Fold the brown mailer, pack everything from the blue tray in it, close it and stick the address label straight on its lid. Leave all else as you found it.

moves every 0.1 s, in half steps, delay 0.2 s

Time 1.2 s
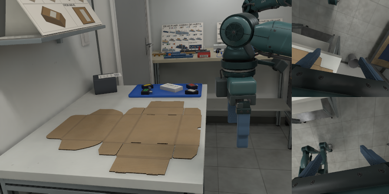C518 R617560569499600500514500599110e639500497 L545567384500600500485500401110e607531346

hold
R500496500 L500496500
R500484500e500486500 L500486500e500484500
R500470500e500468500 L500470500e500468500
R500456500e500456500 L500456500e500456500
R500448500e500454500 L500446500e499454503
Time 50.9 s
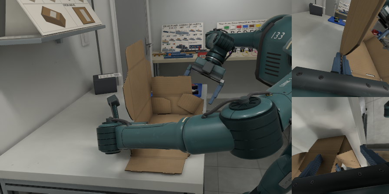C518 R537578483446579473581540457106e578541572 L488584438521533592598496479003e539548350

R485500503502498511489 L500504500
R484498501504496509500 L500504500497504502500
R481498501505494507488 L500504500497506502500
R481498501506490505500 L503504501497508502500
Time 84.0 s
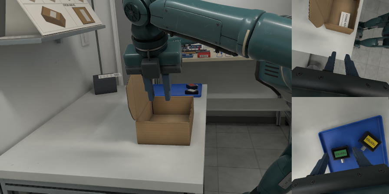C518 R494592558480598505527500596068e578534571 L505548396508593537598500478026e560519334

hold
R500500500500500500460
R500500500500500500460
R500500500500500500460
R500500500500500500460
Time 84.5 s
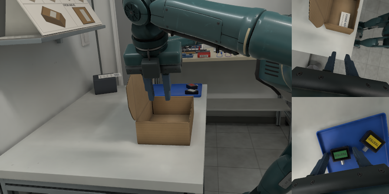C518 R494594558480598505527500596067e578535571 L505548396508593537598500478026e560518334

R500500500500500500460
R500500500500500500490
R500500500500500500490
R500500500500500500490
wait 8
R501462502
R507430495
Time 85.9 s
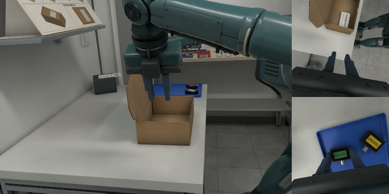C518 R494594558480598505527500596049e578535572 L505548396508593537598500478026e560518334

R532432468
R560460439500498500500
R573474426
R569474421
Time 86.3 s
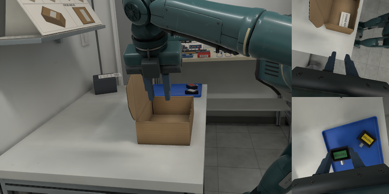C518 R497584555480598505527500596049e580531573 L505548396508593537598500478026e560518334

R563472415
R558468412499498498500
R554462409
R546462408500498500500
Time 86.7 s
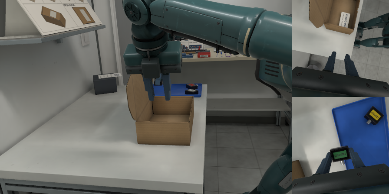C518 R509579541479598505526500597049e585528576 L505548397508593537598500478026e560518334

R524474404500498500500
R501490402499498498500e444478454
R486498398499498498500
R481500394500498500500
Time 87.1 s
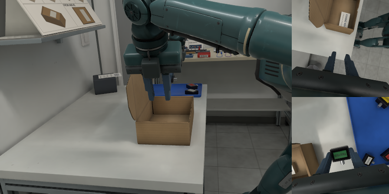C518 R519571520479598505525500597049e580524572 L505548396508593537598500478026e560518334

R479500391
R476500390498498501500
R474500392
R472502396500498500500
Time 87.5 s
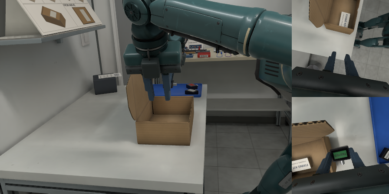C518 R516571498480598505524500597049e566521558 L505548396508593537598500478026e560518334

R470502397500498500500
R468504396
R463506400498498501500
R458508400
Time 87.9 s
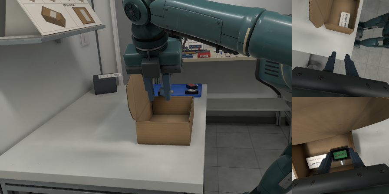C518 R510571475480598505523499597049e555520539 L505548397508593537598500478026e560518334

R455508400
R457516406
R472550442
R486584480
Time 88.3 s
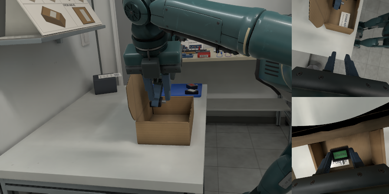C518 R503572457480598505522500598049e549522516 L505548397508593537598500478026e560518334

R496588501498498501500
R499572503
R501550502
R500534500500500500510
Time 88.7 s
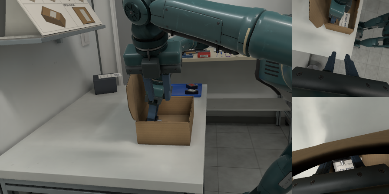C518 R498586447480598504521500598049e548529508 L505548397508593537598500478026e560518334

R500518500500500500508
hold
hold
hold
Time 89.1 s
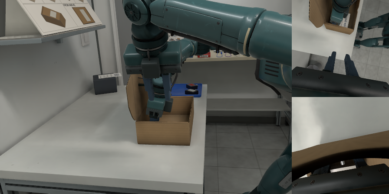C518 R498595447480598504521500598057e548533508 L505548397508593537598500478026e560518334

hold
R498460501
R499422503
R501402502
R505412507500502500511
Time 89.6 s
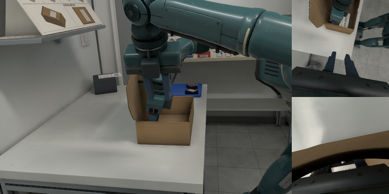C518 R498592447480598504521500598057e548532508 L505548396508593537598500478026e560518334

R516436540500506500500
R532468578500510500500
R539486599500512500500
R540490601500514500500
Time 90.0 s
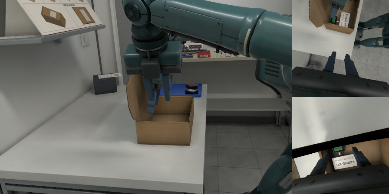C518 R499574450479598504523500597068e549523512 L505548396508592537598500478026e560518334

R540492601502516499500
R539494602502516499500
R539498602501518497500
R540500604499520498500
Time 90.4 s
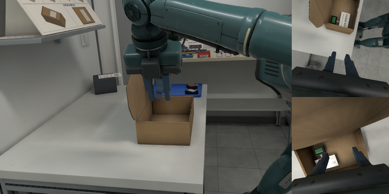C518 R507571470479598506532501595068e553520533 L505548396508593537598500478026e560518334

R540500604500522500500
R542500607502524499500e559494583
R539502607502526499500
R534502603499526498500
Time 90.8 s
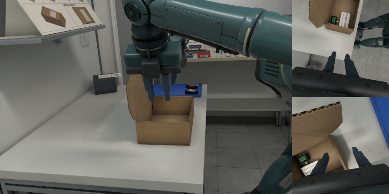C518 R516570492480598509545501589068e562520552 L505548396508593537598500478026e560518334

R527502600501528497500
R515504596502528499500
R487514591502530499500
R462526589500532500500
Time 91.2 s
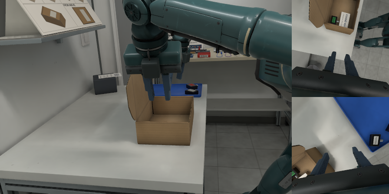C518 R524571516484598513563501578068e576521568 L505548397508593537598500478026e560518334

R445530589500530500500
R440530592500526500500
R442524593500522500500
R448520594501518502500
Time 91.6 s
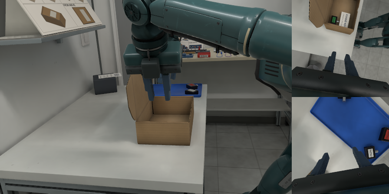C518 R516576535487598516578500562068e581525573 L505548396508593537598500478026e560518334

R452516596501516502500
R454514595501514502500
R453512598500512500500e486500490
R455512597500510500500
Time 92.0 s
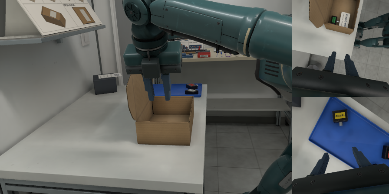C518 R505580555489598517586500551068e581528573 L505548396508593537598500478026e560518334

R453506598501508502500
R460506593
R473502560501502502500
hold
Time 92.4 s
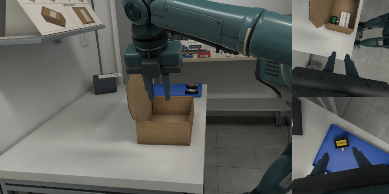C518 R497582576491598518589500545068e577529570 L505548396508593537598500478026e560518334

R497498499
hold
hold
hold
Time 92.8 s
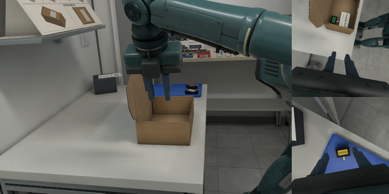C518 R495582581490598518590500544068e574530568 L505548396508593537598500478026e560518334

R499500498
R498500497
hold
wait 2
R507530495500504500500
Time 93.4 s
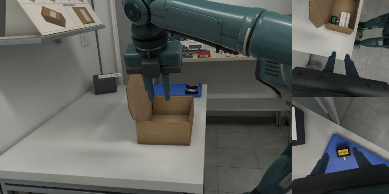C518 R494582581490598518590501545068e574529568 L505548396508593537598500478026e560518334

R513556491500506500500
R513562494
R506544498500502500500
R502524499
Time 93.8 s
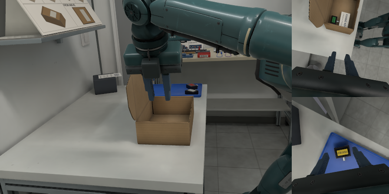C518 R496588580491598519591500542068e575532569 L505548396508593537598500478026e560518334

hold
hold
R500500500500500500460
R498500501500500500460
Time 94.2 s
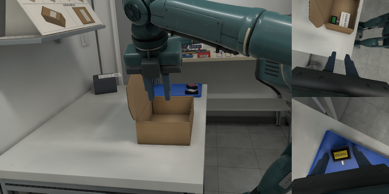C518 R496594580491598519591500542068e576534570 L505548396508593537598500478026e560518334

R498500501500500500460
R500500500500500500460
R502500499500500500490
R500500500500500500490
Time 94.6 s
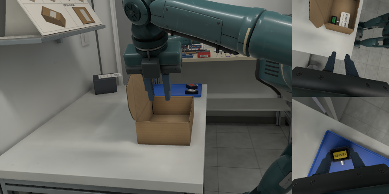C518 R496594580491598519591500542050e575534570 L505548396508593537598500478026e560518334

R500500500500500500490
hold
hold
hold
hold
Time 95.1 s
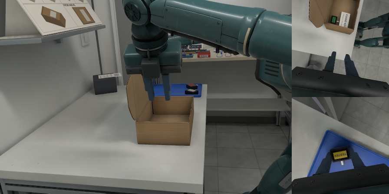C518 R496594580491598519591500542049e576534570 L505548396508593537598500478026e560518334

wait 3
R501500502
hold
R501500502
hold
hold
R500462500
R503428493
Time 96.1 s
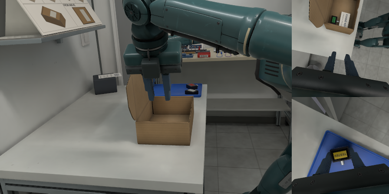C518 R496594580491598519591500542049e576534570 L505548396508593537598500478026e560518334

R514432461500498500500
R530468426500496500500
R538486406500492500500
R539486405500490500500
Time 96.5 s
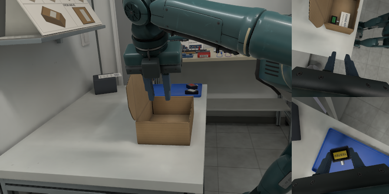C518 R498584574491598519590500543049e577530571 L505548396508593537598500478026e560518334

R542484406499488498500
R543482407499486498500
R543482407499484498500
R545480406500484500500
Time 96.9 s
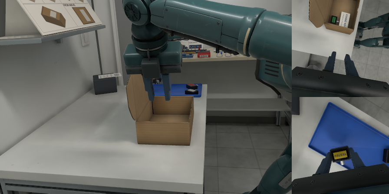C518 R506580555489598518587500549049e581528573 L505548396508593537598500478026e560518334

R549476408500480500500e501480497
R554472409499476498500e499476496
R555472411499470498500
R550474410499466498500
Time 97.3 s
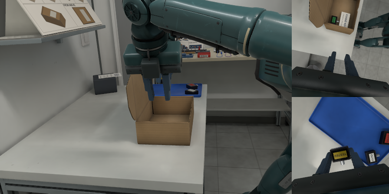C518 R514576538487598517581500559049e581525573 L505548396508593537598500478026e560518334

R528482410500466500500
R504490410500468500500
R484498406499468498500
R473500404499468498500
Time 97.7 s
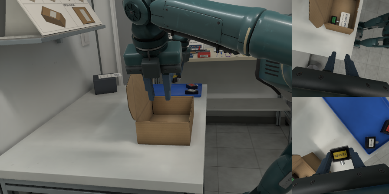C518 R524571517483598513563500577049e579521570 L505548397508593537598500478026e560518334

R465500400500470500500
R461500398500472500500
R461500401500474500500e448494424
R462500402498476501500e455494424
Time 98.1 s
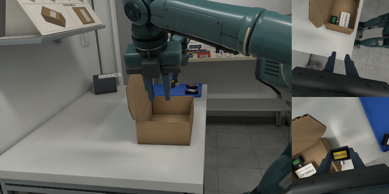C518 R519571499482598510547500588049e566520558 L505548397508593537598500478026e560518334

R459504405498478501500e459498419
R455508407498482501500
R451512410500484500500
R451518417500486500500
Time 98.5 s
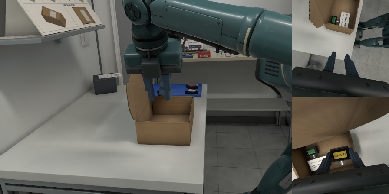C518 R509571476481598506529500596049e556520541 L505548396508593537598500478026e560518334

R468552447
R488584482499498503500
R498588501
R499572503498500501500
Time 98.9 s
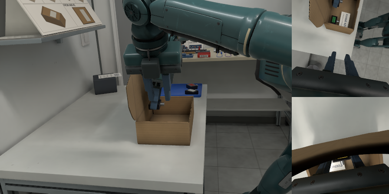C518 R501576462481598505522500598049e550523524 L505548396508593537598500478026e560518334

R500550500
R501536502500500500510
R500516500500500500508
R500506500
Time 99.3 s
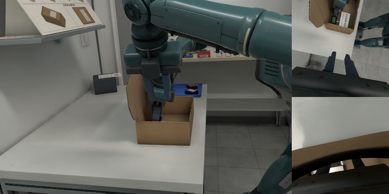C518 R501593462480598504521500598049e549531525 L505548396508593537598500478026e560518334

hold
hold
hold
R501460502
R501422502
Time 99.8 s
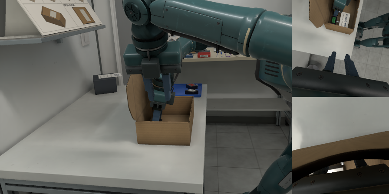C518 R501594462480598504521500598057e549532524 L505548396508593537598500478026e560518334

R498400501
R505410507500504500511
R530436533500528500500
R559464561500554500500
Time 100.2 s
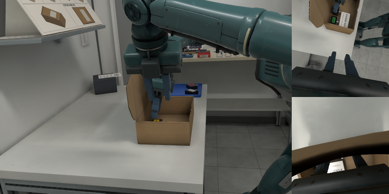C518 R501584463480598504521500598057e550526525 L505548396508593537598500478026e560518334

R570482581500566500500
R565488584500568500500
R557494587500568500500
R549498585499566498500
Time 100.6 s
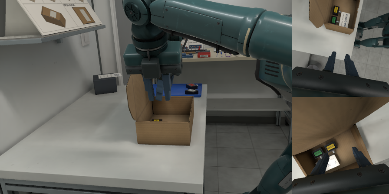C518 R509572471481598509545501589068e554519535 L505548396508593537598500478026e560518334

R541502588499568498500
R538502590501570497500
R535502590502572499500
R532500589502570499500e544496557
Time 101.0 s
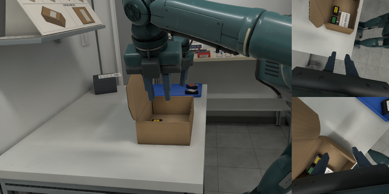C518 R521570488487598516581501558068e561518549 L505548396508593537598500478026e560518334

R534500588500568500500e550496558
R537500589500568500500e554500558
R541508588500566500500
R540514587500566500500
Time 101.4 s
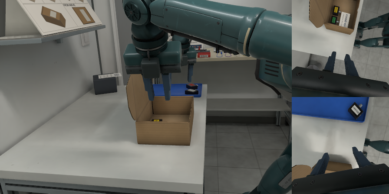C518 R529570509498598521600501505068e570517561 L505548396508593537598500478026e560518334

R544526586500566500500
R546536585499566498500
R549546585499568498500
R546548578500564500500
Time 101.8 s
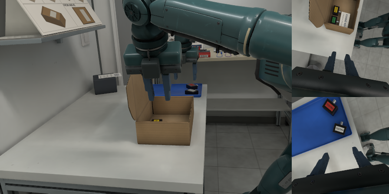C518 R536573526507598519593501463068e583521573 L505548396508593537598500478026e560518334

R531532549500542500500
hold
R500500500
hold
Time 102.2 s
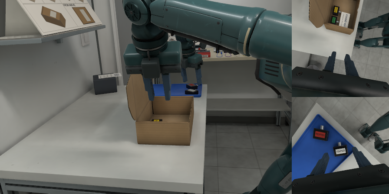C518 R547582543516598513565500424068e597527582 L505548397508593537598500478026e560518334

R498502501500500500490
R494512499500502500500
R492526496500504500500e489500495
R492540496
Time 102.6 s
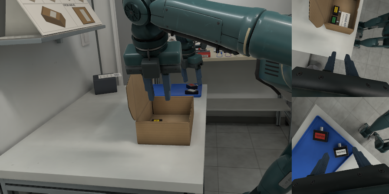C518 R547583543516598513564500423063e597527582 L505548396508593537598500478026e560518334

R496546498
R500542500
R500530500
R500516500
